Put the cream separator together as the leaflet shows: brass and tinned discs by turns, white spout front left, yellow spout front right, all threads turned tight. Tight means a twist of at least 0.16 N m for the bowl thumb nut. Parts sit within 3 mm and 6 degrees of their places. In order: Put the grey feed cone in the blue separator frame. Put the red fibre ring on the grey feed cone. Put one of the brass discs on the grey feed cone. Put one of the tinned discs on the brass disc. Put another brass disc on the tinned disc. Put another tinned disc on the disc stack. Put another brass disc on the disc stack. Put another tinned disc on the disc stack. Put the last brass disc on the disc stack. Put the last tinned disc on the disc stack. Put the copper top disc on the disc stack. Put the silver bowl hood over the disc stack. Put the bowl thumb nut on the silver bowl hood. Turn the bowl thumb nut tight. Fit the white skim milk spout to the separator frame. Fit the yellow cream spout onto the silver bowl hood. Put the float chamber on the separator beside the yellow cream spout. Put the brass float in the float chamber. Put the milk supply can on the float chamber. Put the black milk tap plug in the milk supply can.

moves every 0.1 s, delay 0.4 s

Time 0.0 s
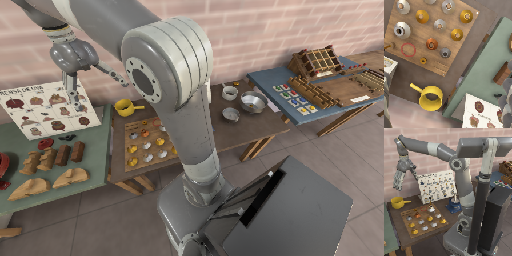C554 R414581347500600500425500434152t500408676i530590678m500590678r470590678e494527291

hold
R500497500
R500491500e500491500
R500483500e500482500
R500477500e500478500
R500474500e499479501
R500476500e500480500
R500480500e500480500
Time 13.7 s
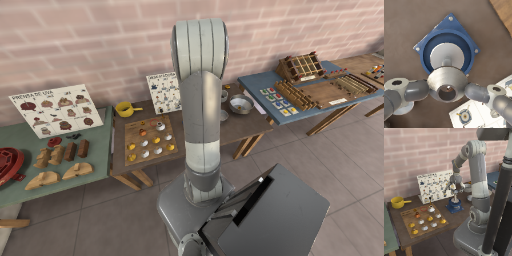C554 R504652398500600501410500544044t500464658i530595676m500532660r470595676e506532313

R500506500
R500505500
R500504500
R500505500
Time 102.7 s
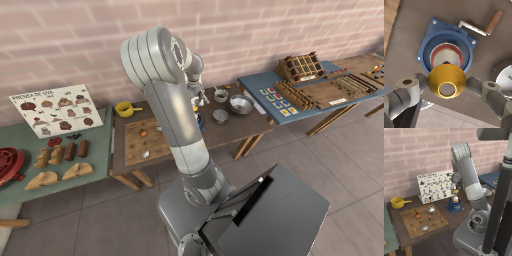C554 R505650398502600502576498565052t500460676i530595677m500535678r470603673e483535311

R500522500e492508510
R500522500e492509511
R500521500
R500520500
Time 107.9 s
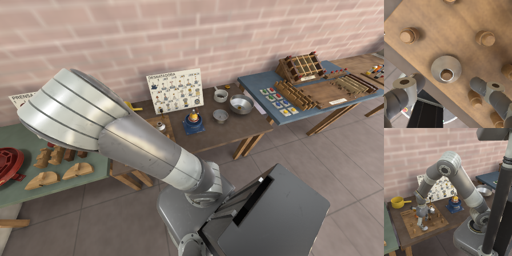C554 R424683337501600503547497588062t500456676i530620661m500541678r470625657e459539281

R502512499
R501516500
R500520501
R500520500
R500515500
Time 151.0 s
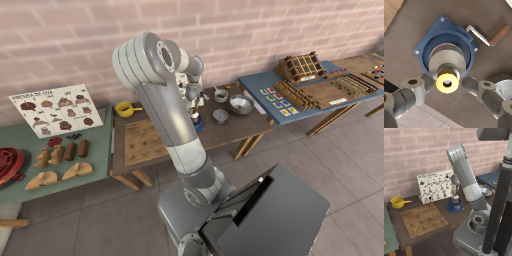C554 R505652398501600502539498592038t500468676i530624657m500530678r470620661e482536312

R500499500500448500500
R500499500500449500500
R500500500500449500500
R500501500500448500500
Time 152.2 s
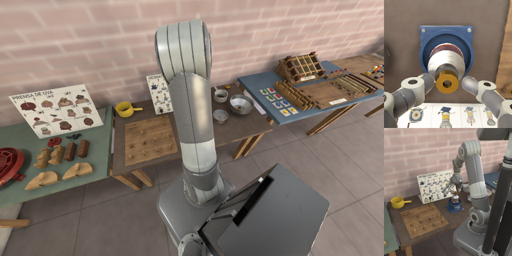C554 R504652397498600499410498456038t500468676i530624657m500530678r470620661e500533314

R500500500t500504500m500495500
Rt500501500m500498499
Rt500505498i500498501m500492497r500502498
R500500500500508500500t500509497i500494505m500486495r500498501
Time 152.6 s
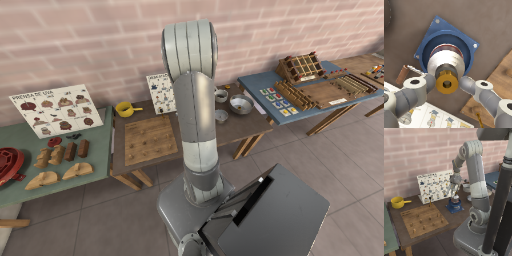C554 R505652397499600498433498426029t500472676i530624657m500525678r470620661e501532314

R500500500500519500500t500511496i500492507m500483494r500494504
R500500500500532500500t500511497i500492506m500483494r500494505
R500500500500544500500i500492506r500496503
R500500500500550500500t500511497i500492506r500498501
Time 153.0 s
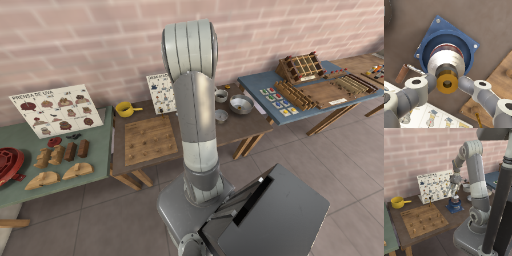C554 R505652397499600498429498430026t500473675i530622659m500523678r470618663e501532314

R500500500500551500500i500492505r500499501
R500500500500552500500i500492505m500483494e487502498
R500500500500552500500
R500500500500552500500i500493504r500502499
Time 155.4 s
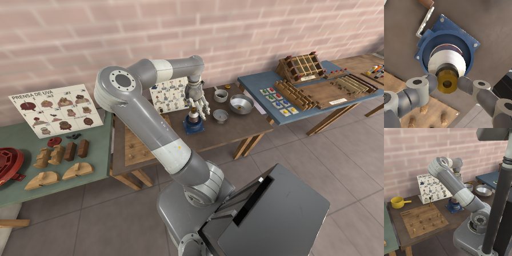C554 R505652397501600499551498414024t500474676i530595676m500522678r470608670e449562319

R500500500500518501500t500498500i500500499m500502500
Rt500497500m500503500
Rt500496500i500501500m500503500
Ri500502499m500504500r500501499
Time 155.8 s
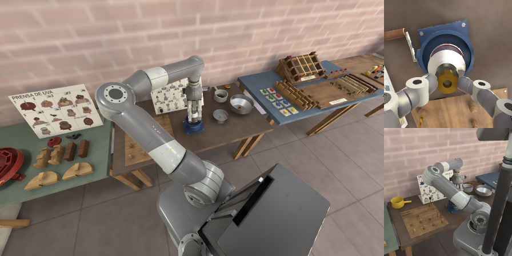C554 R505652397500600498496498400026t500473676i530595676m500523678r470608670e441575323

Ri500512494r500507495
R501500500499498500500t500498500i500519490m500503500r500509493
R500500500499490500500i500518490r500511492
R500500500500479500500i500517489r500509493
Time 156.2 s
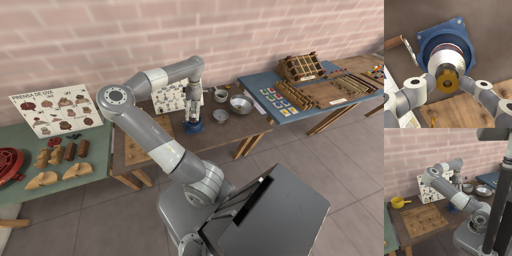C554 R505652397500600499491499400033t500470676i530596675m500526678r470608670e441575323

R500500499501463500500i500512491r500508493
R501500499500450500500r500505495
R500499500500445500500i500504496r500503497e520468490
R500499501501444500500r500503497
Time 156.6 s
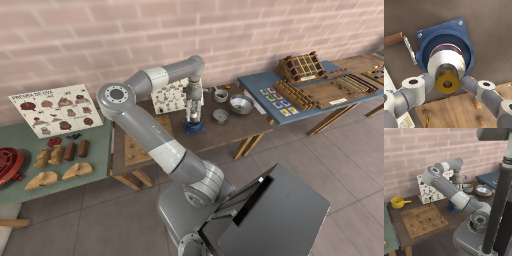C554 R505653397500600498507498400037t500468676i530615665m500529678r470619662e443572323

R500500500501443500500i500502498r500503497
R501499500500443500500i500505496r500503497
R500499500500444500500r500503497
R499500500500444500500i500503497r500503497
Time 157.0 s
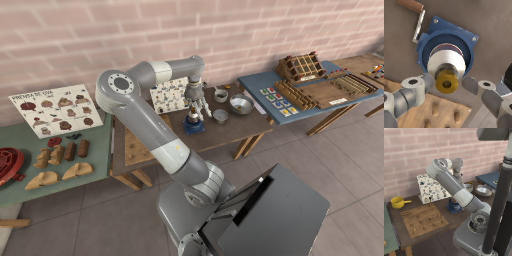C554 R505653397501600499578498437037t500468676i530622660m500529678r470620661e452558318

R500500500501443500500r500503497
R500499500501444500500r500503497
R500499500500444500500e527485496
R500500500500444500500r500505496
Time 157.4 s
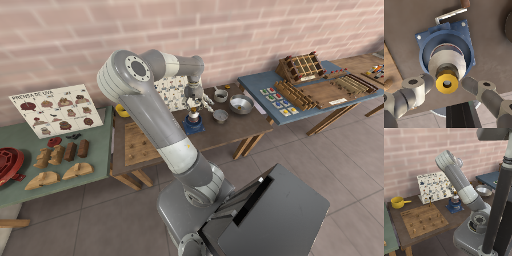C554 R505653398502600500598498520038t500468676i530625656m500529678r470618663e466545315

R500500501500444500500r500506495
R500499500500445500500
R500499500500447500500r500505496
R500500500500448500500r500505496
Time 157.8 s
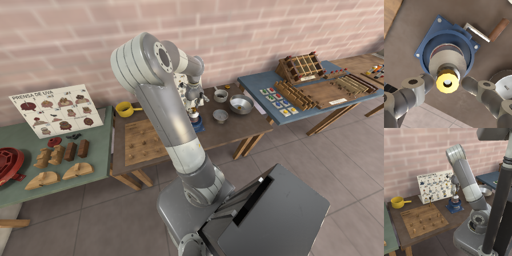C554 R505653398501600502547498588038t500468676i530625657m500529678r470616665e480537313

R500500500500449500500r500505496
R500500500500449500500r500503497e511498500
R499500500500448500500
R499500499500448500500
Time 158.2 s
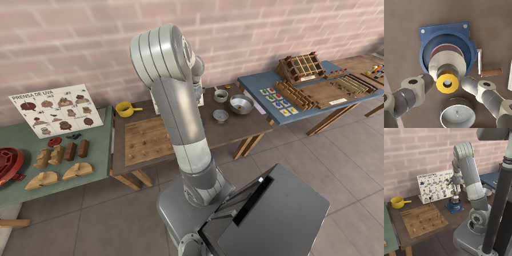C554 R505653398499600502466498594038t500468676i530625657m500529678r470621660e490534312

R501500499500449500500
R501500500500449500500
R500500500500449500500
R500500500500449500500
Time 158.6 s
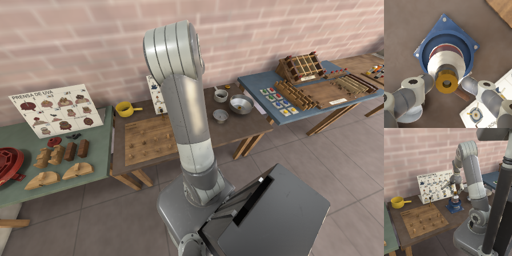C554 R504652398498600501405498532038t500468676i530625657m500529678r470624657e495533313

R500500500500451500500t500504500m500496500
R500500500500460500500t500505500m500495500
R500500500500472500500t500505500m500495500
R500500500500485500500t500505500m500495500
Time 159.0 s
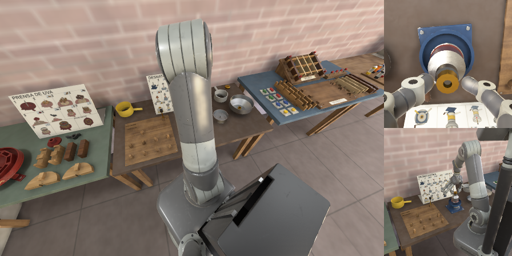C554 R505652398498600500407498464038t500468676i530625657m500529678r470624657e500532313

Rt500505500m500495500
Rt500501500m500499500
Rt500504498i500498502m500493497r500498502
R499500500500501500500t500508497i500493506m500486495r500493506
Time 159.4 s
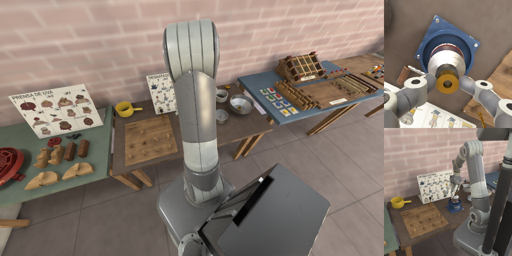C554 R505652397499600499433498426028t500473676i530625657m500525678r470624657e502532314

R499500500500509500500t500512496m500482493
R500500500500520500500i500492506r500492506
R500500500500533500500t500512496i500492506m500483494r500492506e491500500
R500500500500545500500i500492506r500492506
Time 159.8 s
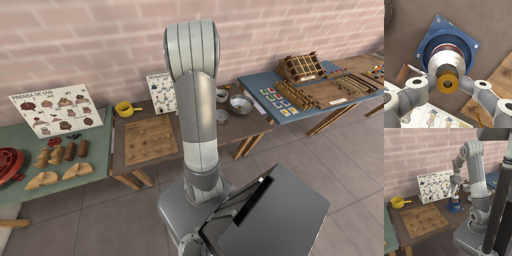C554 R505652397499600499432498427026t500474676i530623658m500523678r470623659e502532314

R500500500500550500500i500492505r500492505
R500500500500551500500i500492505r500492505
R500500500500552500500i500492505r500492505
R500500500500552500500i500492505r500492505
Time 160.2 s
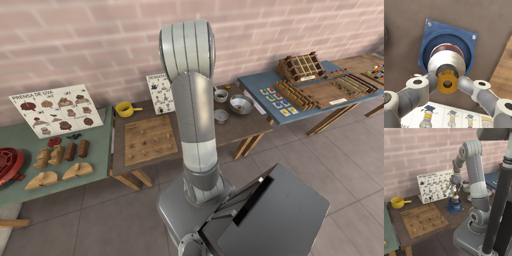C554 R505653398498600500406498467024t500474676i530613666m500522678r470613666e499533313

R500500501500552500500i500492505r500492505
R500500501500552500500i500493504r500494503e485503499
R500500500500551500500
R500500500500551500500
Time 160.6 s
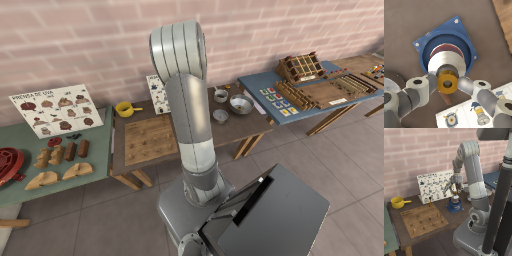C554 R505653398499600501410498544024t500475676i530604672m500522678r470604672e495533313

R500500500500552500500r500498500
R500500500500553500500e480506500
R500500500500554500500i500499500r500497501
R501500500500555500500
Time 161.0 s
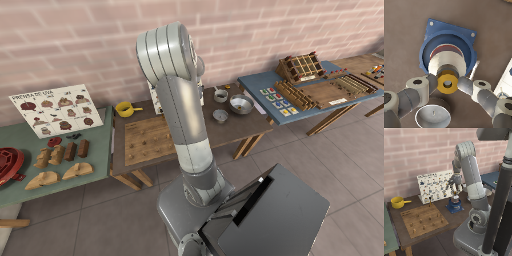C554 R505653398499600502469498595024t500475676i530598675m500522678r470598675e489534312

R501500500500556500500
R501500500500557500500i500498501e469515503
R501500500500557500500
R500500500500557499500
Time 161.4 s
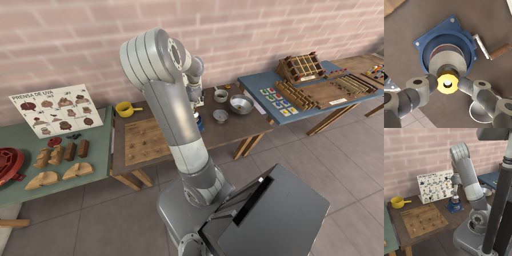C554 R505653398501600501550498587024t500475676i530596676m500522678r470595676e480537313

R501500500500557500500
R501500500500557500500
R501500499500557500500e467531509
R500500499500557500500
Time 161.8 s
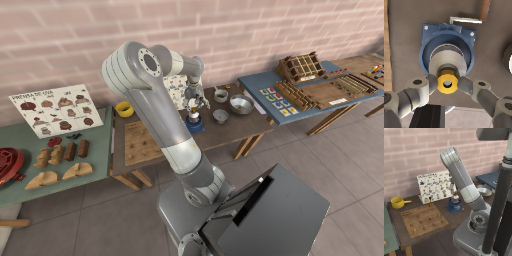C554 R505653398502600500600498505024t500475676i530595677m500522678r470594676e466545315

R500500499499557500500
R500500500499556500500
R500500500500555500500t500510497m500486495
R500500500500544500500t500504499m500494498
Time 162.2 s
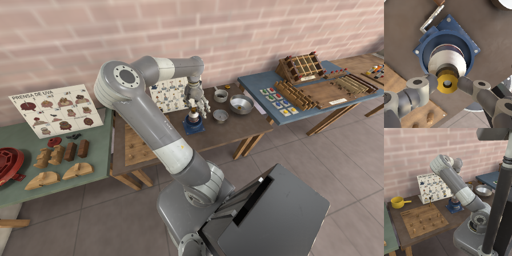C554 R505653397501600499575498434024t500474676i530595677m500522678r470594676e452558318

R500500500500530500500t500499500m500501500
R500500500500516500500t500498500m500502500
R500500499t500496500m500502500
Rt500496500m500503500
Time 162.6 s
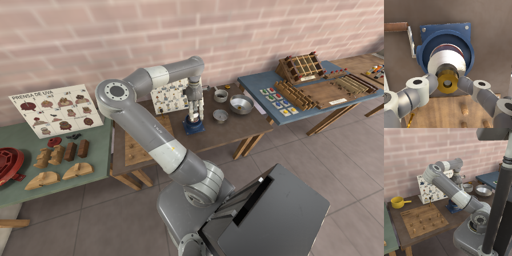C554 R505653397500600498505498400024t500474676i530595677m500522678r470594676e443573323

R501500500500500500500
R500500500i500511494m500503500r500511494
R500500500500499500500i500517491m500503500r500517491
R500500500500492500500t500499500i500521487r500517491
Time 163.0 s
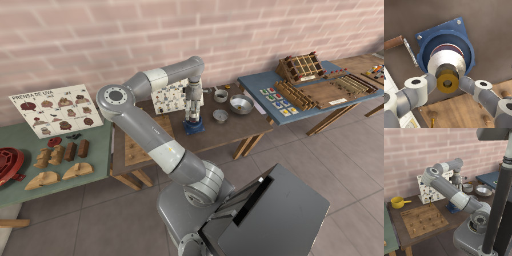C554 R505653397500600498491498400030t500471676i530595677m500525678r470594676e441575323

R500500500500481500500t500499500i500516489m500502500r500516490
R500500500500466500500i500512490r500514490
R500500500500453500500i500510492r500512491
R500499500500446500500
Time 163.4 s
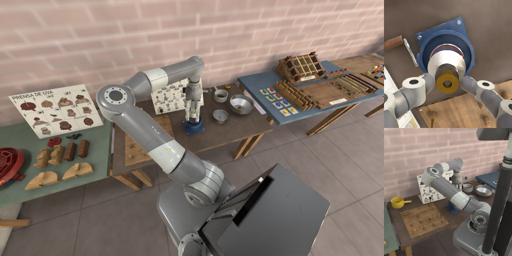C554 R505653397500600498495498400036t500469676i530610669m500529678r470609669e442574323

R501499500500443500500r500503497
R501500500500443500500i500501499
R500500500500443500500r500502498e527472491
R500499500500444500500r500504496
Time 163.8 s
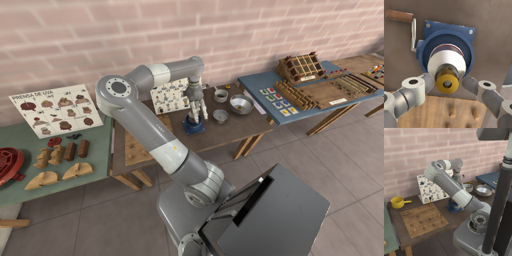C554 R505653398501600498558498419037t500469676i530623658m500530678r470623658e449562320

R499499500500444500500
R500499500501443500500
R500500500501443500500r500505496
R500500500500444500500
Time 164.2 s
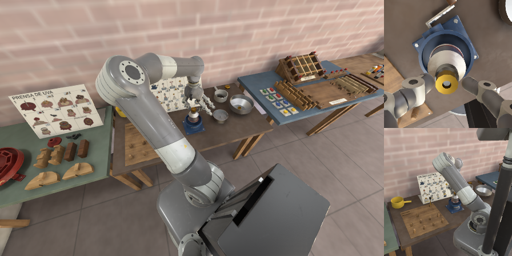C554 R505653398502600499600498494037t500469676i530624657m500530678r470621660e462548316

R500500500500444500500r500503497
R500499500500444500500e523490498
R500499500500446500500
R499500500500447500500
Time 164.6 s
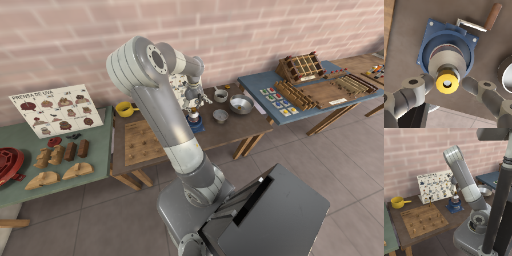C554 R505653398501600502560498580037t500469676i530624657m500530678r470625657e477539313

R500500500500448500500
R501500500500449500500
R500500500500448500500
R500500500500448500500
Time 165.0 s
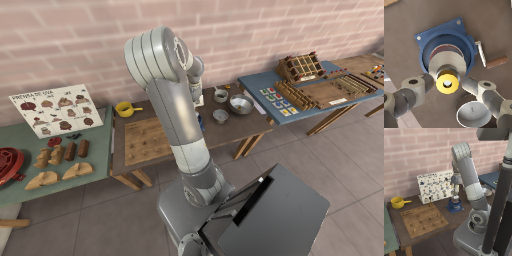C554 R505653398500600502490498599037t500469676i530624657m500530678r470625656e487535312

R500499500500449500500
R500500500500449500500
R500500500500449500500e507499502
R500500499500448500500
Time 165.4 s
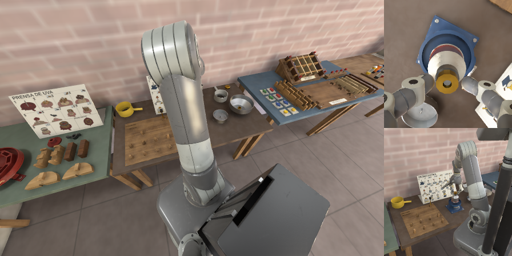C554 R505653398499600501421498561037t500469676i530624657m500530678r470625656e494533313

R499500499500449500500
R501500500500450500500t500502500m500498500
R501500500500458500500t500505500m500495500
R500500500500470500500
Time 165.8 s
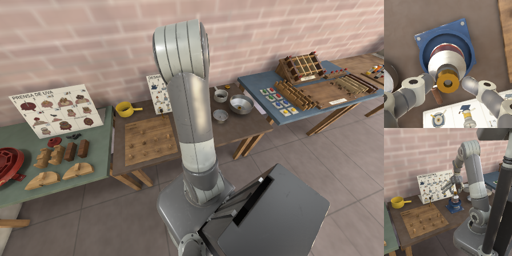C554 R504653398498600500401498486037t500469676i530624657m500530678r470625656e498533313

R499500500500483500500t500505500m500495500
R500500500500494500500t500505500m500495500
Rt500501500m500495500
Rt500503499m500496499r500499501
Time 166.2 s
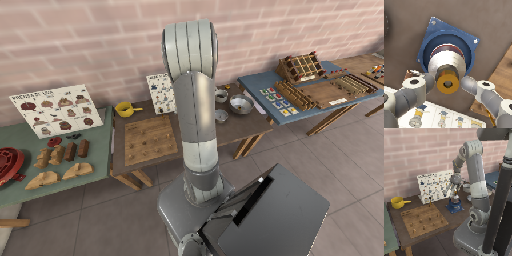C554 R505653397499600499429498430031t500472676i530624657m500526678r470625656e502532314

Rt500507497i500495505m500490496r500494505
R500500500499507500500t500512496i500493506m500484494r500493506
R500500500499517500500t500512496i500493506m500483494r500493506
R500500500500531500500t500512496i500490508m500483494r500492506
R500500500501543500500i500493505r500492506
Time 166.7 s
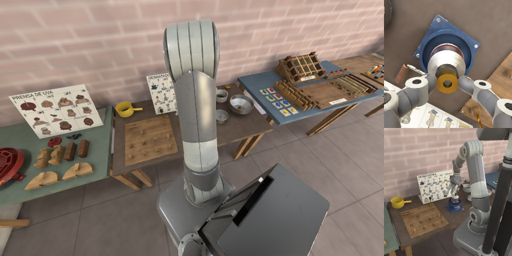C554 R505653397499600499433498426026t500473676i530624657m500523678r470624658e502532314

R499500500500549500500i500495503r500492506e489501498
R500500500500551500500i500497502r500492505
R500500500500552500500r500492505
R500500500500552500500r500492505
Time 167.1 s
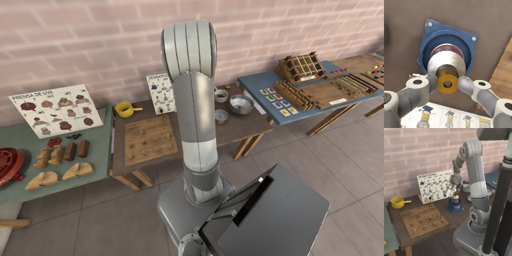C554 R505653398498600500404498472024t500475676i530609669m500522678r470613666e500532314

R500500501500552500500r500492505
R500500501500552500500r500493504
R500500501500552500500e484503499
R500500501500552500500
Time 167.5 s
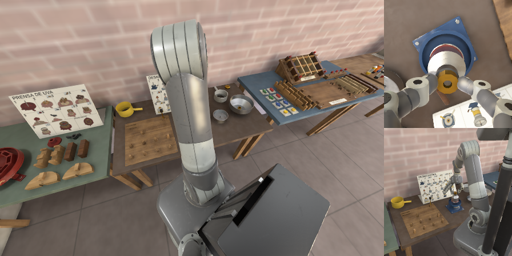C554 R504653398498600501409498541024t500475675i530605672m500522678r470605671e495533313

R500500500500552500500
R501500500500552500500
R501500500500553500500r500498500
R500500500500555500500e475510502
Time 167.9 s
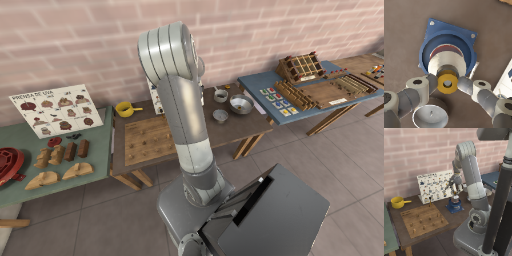C554 R505653398499600502466498594024t500474676i530605672m500522678r470599675e489534313

R501500500500556500500
R501500500500557500500r500498501
R501500500500557500500
R501500500499557500500e466521506
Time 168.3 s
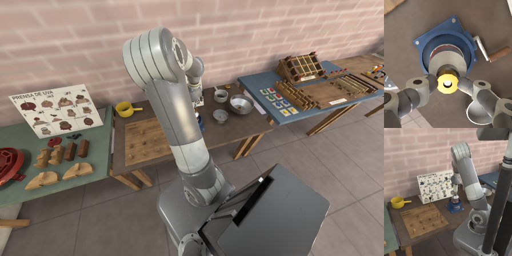C554 R505653398501600502546498589024t500475676i530605672m500522678r470597675e480537313

R501500500499557500500
R500500499500557500500
R500500499500557500500
R500500499500557500500
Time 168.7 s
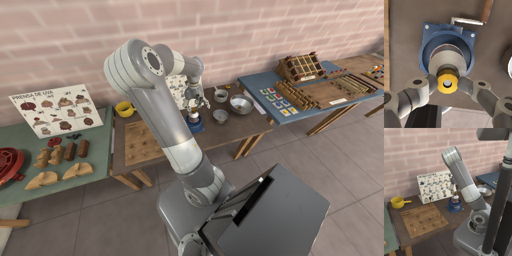C554 R505653398502600500600498510024t500474676i530605672m500522678r470595676e467544315

R501500500500557500500
R500500500499556500500
R500500500499555500500m500484494
R500500500500547500500t500505499i500501499m500492498
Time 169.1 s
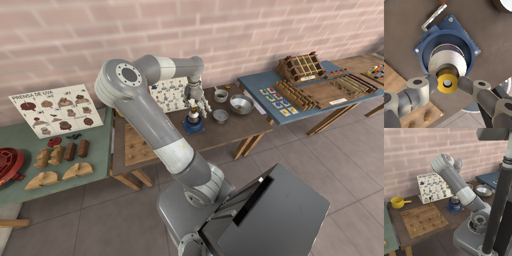C554 R505653397501600499571499429024t500474676i530605672m500522678r470595676e453557318

R500500499500534500500t500499500i500501500m500499500e487525507
R500500500500519500500t500498500m500502500
R501500500500507500500t500497500i500502499m500503500
Rt500496500m500504500
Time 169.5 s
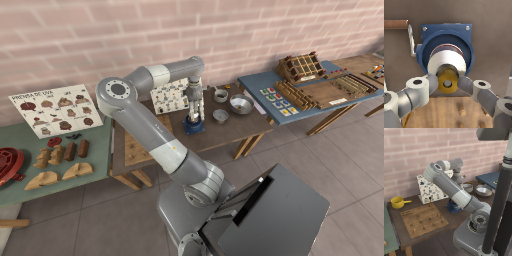C554 R505653397500600498508498400024t500474676i530605672m500522678r470595676e443571322

Ri500499501
Rt500498500i500507496m500503500r500511494
R500500500500499500500i500509493m500502500r500519489
R500500500500491500500t500499500i500515489m500502500r500520488
